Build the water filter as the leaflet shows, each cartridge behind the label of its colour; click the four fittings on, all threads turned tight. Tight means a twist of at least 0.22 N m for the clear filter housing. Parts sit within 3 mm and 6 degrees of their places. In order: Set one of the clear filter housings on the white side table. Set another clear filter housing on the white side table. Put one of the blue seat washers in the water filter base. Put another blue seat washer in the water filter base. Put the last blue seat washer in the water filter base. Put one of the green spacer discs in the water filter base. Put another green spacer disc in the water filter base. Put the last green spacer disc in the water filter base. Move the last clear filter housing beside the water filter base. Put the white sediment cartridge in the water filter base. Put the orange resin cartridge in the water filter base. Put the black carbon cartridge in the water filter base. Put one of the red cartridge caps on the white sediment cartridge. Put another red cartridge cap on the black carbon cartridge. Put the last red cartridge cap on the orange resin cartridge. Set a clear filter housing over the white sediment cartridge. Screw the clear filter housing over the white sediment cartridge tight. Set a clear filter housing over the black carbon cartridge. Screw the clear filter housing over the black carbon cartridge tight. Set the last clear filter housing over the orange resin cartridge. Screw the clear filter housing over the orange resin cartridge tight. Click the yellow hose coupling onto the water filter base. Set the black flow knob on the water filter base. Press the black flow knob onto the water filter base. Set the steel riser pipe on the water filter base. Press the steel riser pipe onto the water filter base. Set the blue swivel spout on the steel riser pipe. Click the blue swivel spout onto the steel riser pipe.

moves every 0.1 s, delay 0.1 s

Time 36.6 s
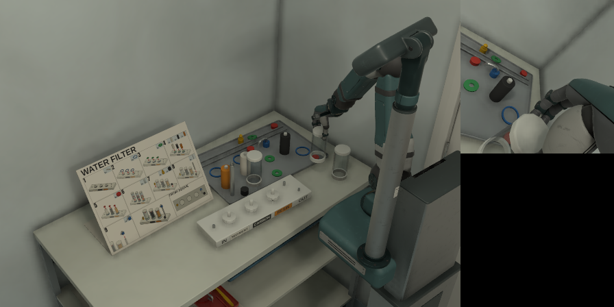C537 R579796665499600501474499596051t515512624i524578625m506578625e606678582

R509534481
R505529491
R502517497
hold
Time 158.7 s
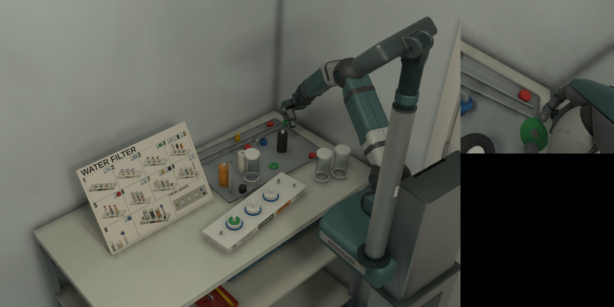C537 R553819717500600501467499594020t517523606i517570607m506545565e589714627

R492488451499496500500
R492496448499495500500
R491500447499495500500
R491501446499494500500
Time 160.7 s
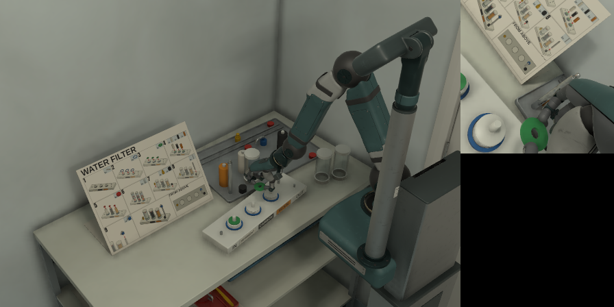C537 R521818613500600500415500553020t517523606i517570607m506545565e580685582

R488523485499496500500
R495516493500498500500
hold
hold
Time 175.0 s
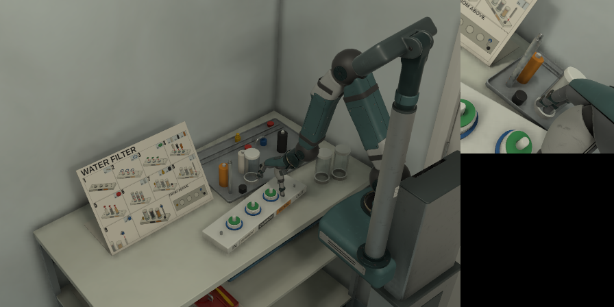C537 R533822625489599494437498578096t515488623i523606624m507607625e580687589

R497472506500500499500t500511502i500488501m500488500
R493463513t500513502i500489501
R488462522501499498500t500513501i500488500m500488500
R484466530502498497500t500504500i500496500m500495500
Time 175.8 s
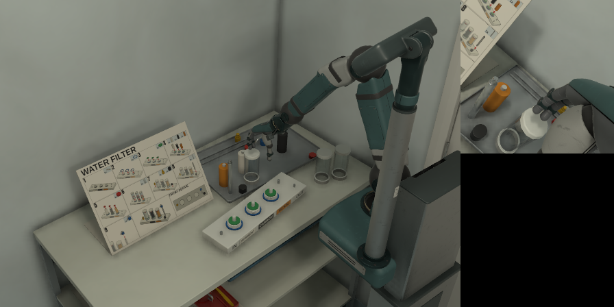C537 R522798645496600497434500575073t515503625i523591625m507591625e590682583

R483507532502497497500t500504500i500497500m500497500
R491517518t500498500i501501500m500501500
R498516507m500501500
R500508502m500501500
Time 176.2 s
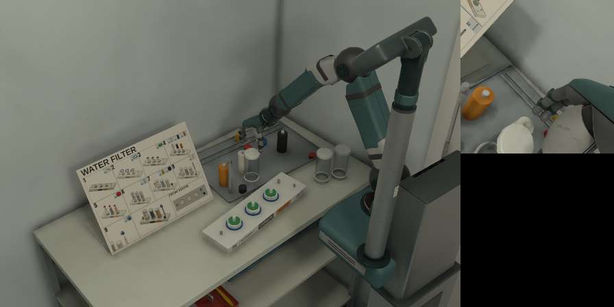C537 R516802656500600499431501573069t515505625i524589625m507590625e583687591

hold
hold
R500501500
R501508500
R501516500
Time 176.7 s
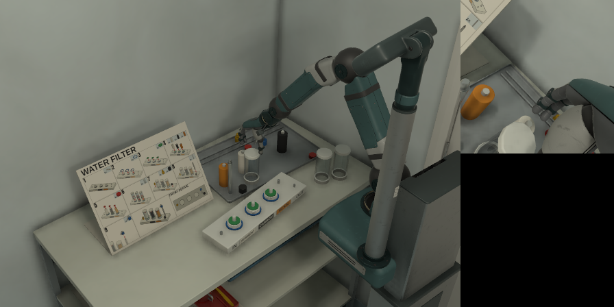C537 R516803656500600500432500573072t515503625i524590625m507590625e582688592

R501520500
R500519500
R500512500
hold
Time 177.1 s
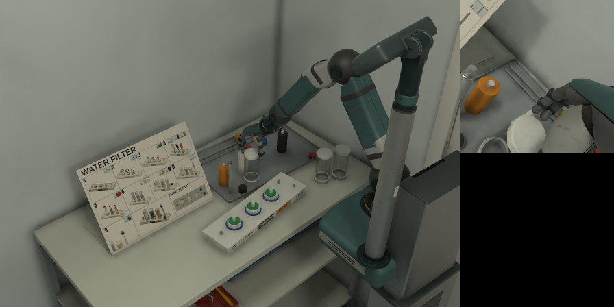C537 R516810656500600500432500573072t515503625i524590625m507590625e579691596

hold
Rt500503500i500495500m500495500
hold
Rm500495500
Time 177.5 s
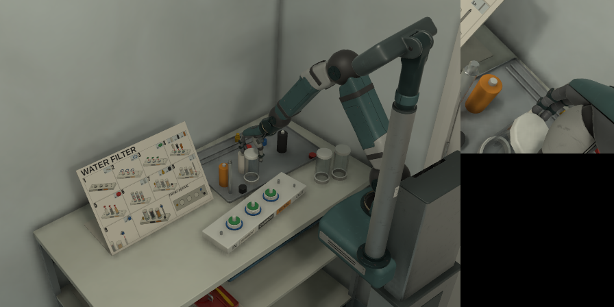C537 R516811656500600500432500573068t515504625i524588625m506588625e578692596

Rt500503500i500495500m500495500
Ri500495500m500495500
Rt500503500i500495500m500495500
Rt500503500i500495500m500495500
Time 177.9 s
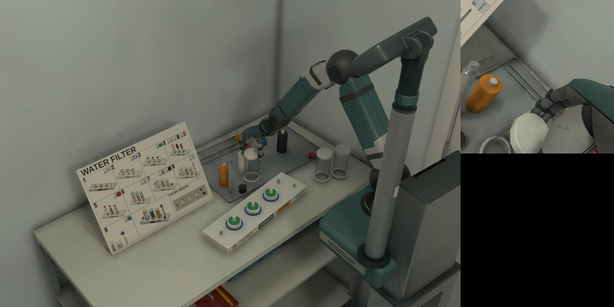C537 R516811656500600500432500573059t515507625i524582625m506582625e578692596

Rt500503500i500495500m500495500
Rt500503500i500495500m500495500
Rt500499500i500499500m500499500
Rt500507499i499497499m500497499
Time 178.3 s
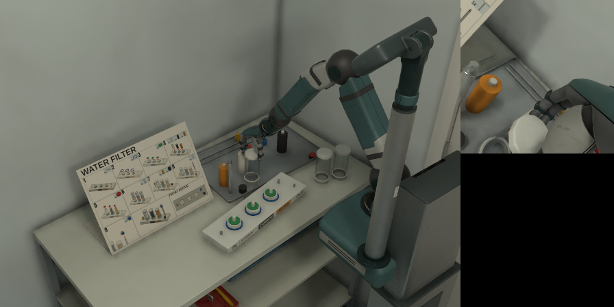C537 R516811656500600500432500573053t515509625i524578626m506578626e578692596

Rt501516498i499494499m500494498
Rt501521498i499491499m500491498
hold
Rt501521497i499488498m500489497
Rm500488497
hold
R501498500
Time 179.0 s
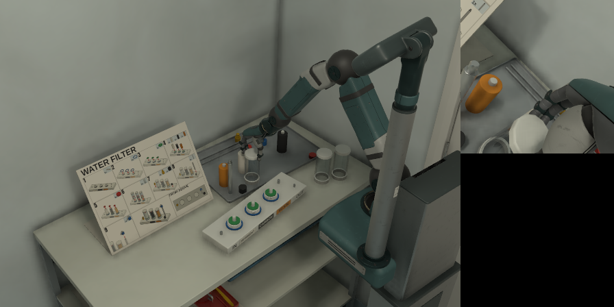C537 R516811656500600500432500573050t515511624i524577625m507577625e578692596

R504490502500500500500
R510482506500502500500
R524482513500506500500
R535489519500508500500
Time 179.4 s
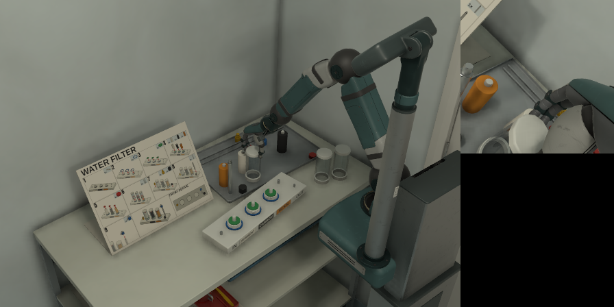C537 R518808657500600500432500574050t515511624i524577625m507577625e581690595

R531502518500507500500
R521511513500505500500
R511510507
hold
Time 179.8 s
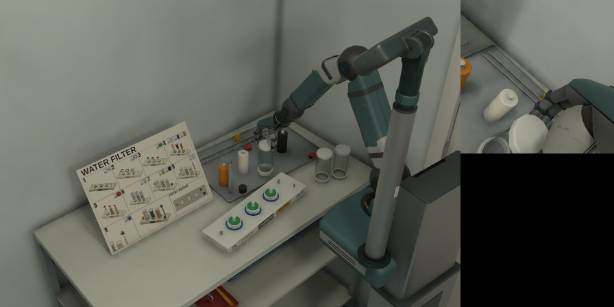C537 R530807663500600500440500580050t515511624i524577625m507577625e585688596

hold
R501499500500500500500
R500500500
R500503501
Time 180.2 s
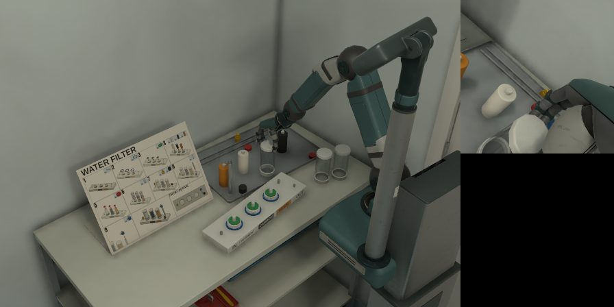C537 R531808664500600500441500581050t515511624i524577625m507576625e585689597

R500505502499500499500
R499506502
R499506501
hold
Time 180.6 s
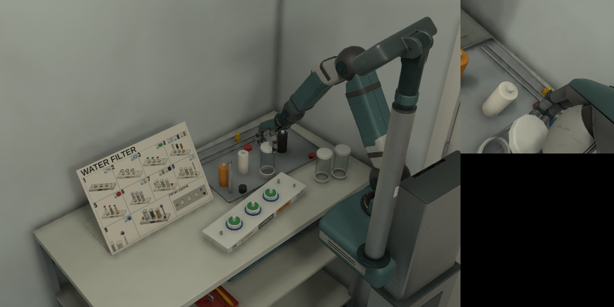C537 R531811665501600499441501580050t515511624i524577625m507577625e584690598

R500501501
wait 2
Rt501516498i499492499m499492498
Rt500505500i500497500m500497500
Rt500499500i500501500m500501500
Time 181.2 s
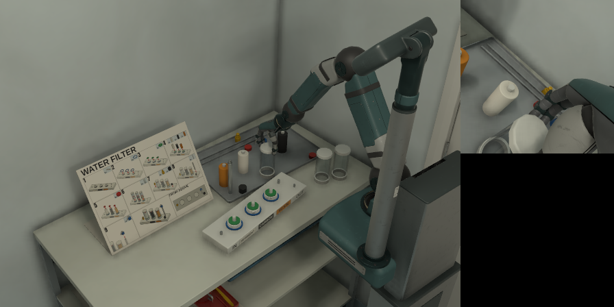C537 R531811665501600499441501580051t515511624i524577625m506577625e584690599

Rt500497500i500503500m500503500
Rt500495500i500505500m500505500
Rt500490500i499514500m500514500
Rt500494500i499511500m500512500
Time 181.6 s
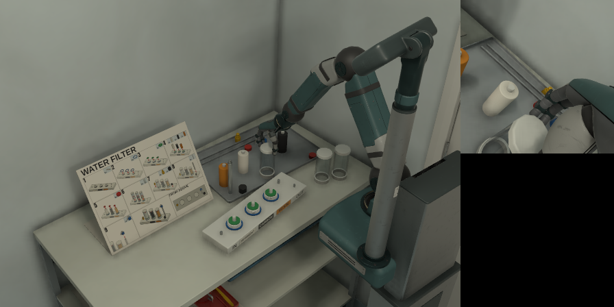C537 R531811665501600499441501580059t515506624i525581625m506581626e584690599

Rt500498500m500508500
Ri500501500
hold
Rt500501500m500499500
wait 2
R498489500t500505500i500496500m500495500
R492478501500499500500
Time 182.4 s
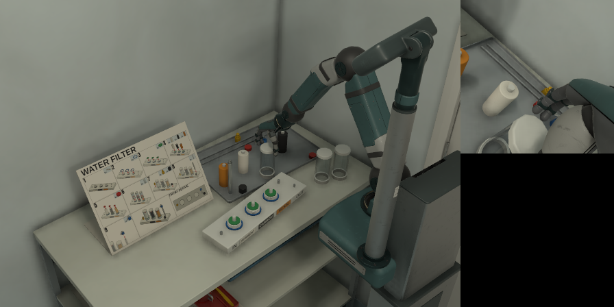C537 R531811665501600499441501580072t515503624i524590625m506590626e584690599

R477477504500497500500i500496500m500495500
R462485508500495500500t500504500i500495500m500495500
R455501510500494500500t500504500
R457515509501495501500t500504500i500496500
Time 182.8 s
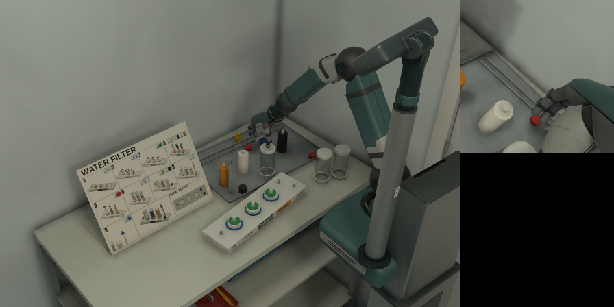C537 R522803667501600499437501578062t515508624i524585626m506584626e583690597

R470524505501497501500t500502500i500499500m500498500
R485525502t500508500i500496500m500495499
R495516500t500503500i500498500m500498499
R499506499t499500500i500499500m500501500
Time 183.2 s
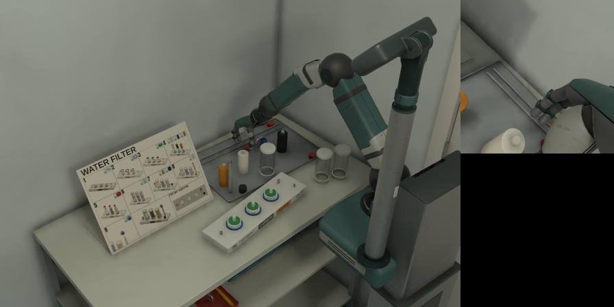C537 R509811670500600499433501575054t515512625i524582626m506581626e574698603

R500501499500500500500t500497500i500501500
hold
Rt500499500
R501501500
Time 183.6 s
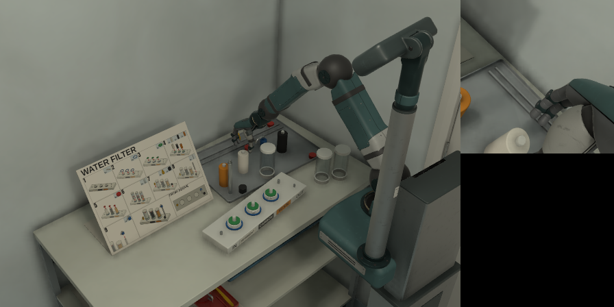C537 R509813670500600499433501575053t515512625i524581626m506581625e573699604

R501507500
R500515500
R499518500
R500518500
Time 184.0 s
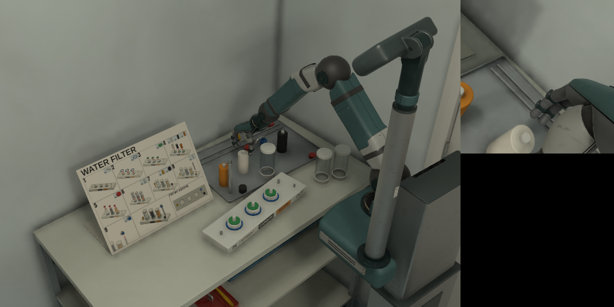C537 R509817670500600499433501575054t515512625i524581626m506581625e572700605

R500516500
R500515500
R500509500
hold
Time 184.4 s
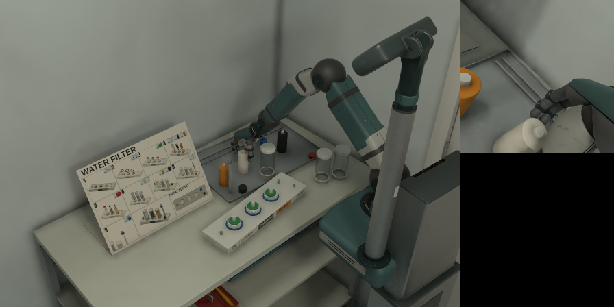C537 R509824669500600499433501575054t515512625i524581626m506581625e570704607

hold
R500500500t500505500i500495500m500495500
hold
Rt500505500i500495500m500495500
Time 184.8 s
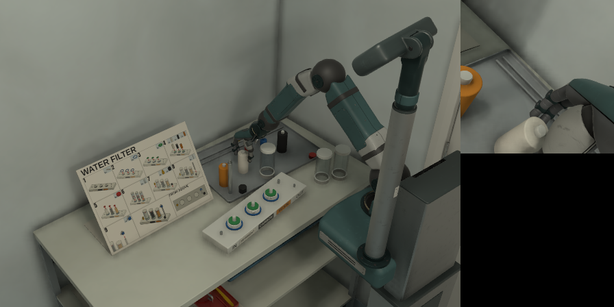C537 R509824669500600499433501575050t515514625i524579626m506579625e569705608

Rt500504500i500495500m500495500
Rt500504500i500495500m500495500
Rt500504500i500495500m500495500
Rt500504500i500494500m500495500
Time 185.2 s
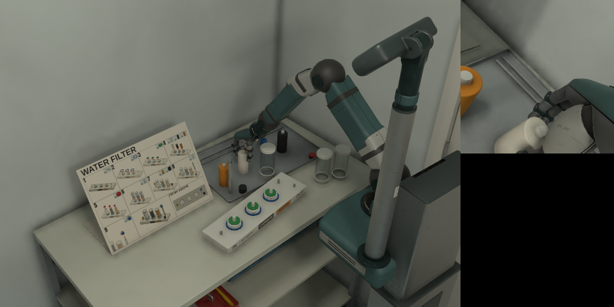C537 R509824669500600499433501575038t515519625i524573626m506573625e569705608

Rt500505500i500494500m500495500
Rt500501500i500499500m500499500
Rt501511498i499496499m500496499
Rt501521494i499491497m500492496
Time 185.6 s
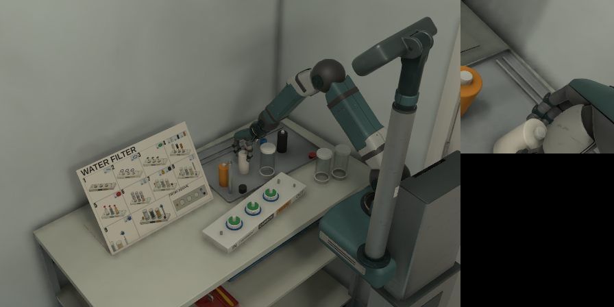C537 R509824669500600499433501575035t515520625i524570626m506570626e569705608

Rt502528492i498487496m499488495
Rt502526492
Rt502526492i498485496m499487495
hold
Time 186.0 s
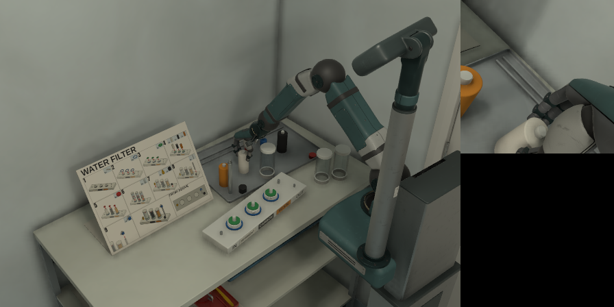C537 R509824669500600499433501575032t515523624i524570625m506570625e569705608

hold
R502490495501499500500
R503480488
R507477474500497500500
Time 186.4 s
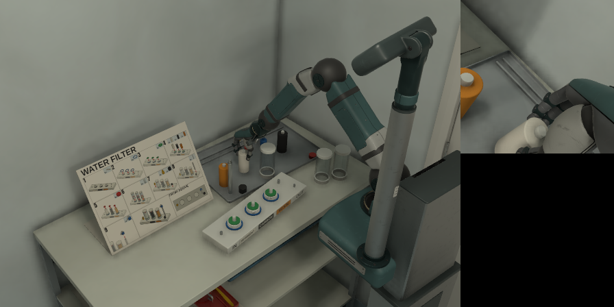C537 R509821668500600500433500574032t515523624i524569625m506570625e570704607

R510479461500496500500
R511483453499495500500
R511486449499494499500
R508489448499493499500
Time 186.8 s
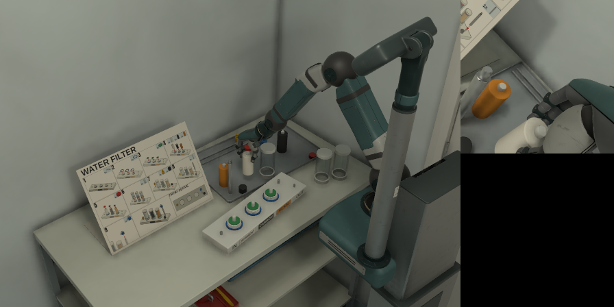C537 R513813652500600500428500570032t515523624i524569625m506570625e575693597

R504489447499492500500
R498489446499491500500
R494489446499489500500
R489489447499488500500
